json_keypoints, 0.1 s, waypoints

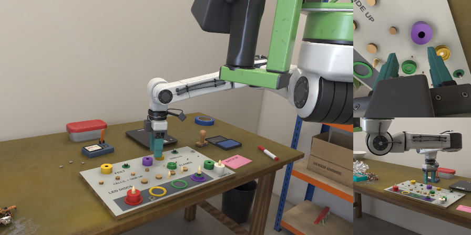R 850 -93 820, 0 0 -100, 82 -57 0, 51. Camera 247 626 1234, 56 -77 -29, -79 -60 7
{"arm": {"points": [850.5, -93.1, 939.6, 821.1, -72.8, 819.7, 879.3, -113.7, 819.6]}}

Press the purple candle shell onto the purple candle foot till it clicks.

{"arm": {"points": [876.6, -87.0, 919.7, 847.6, -66.9, 799.7, 905.8, -107.8, 799.8]}}
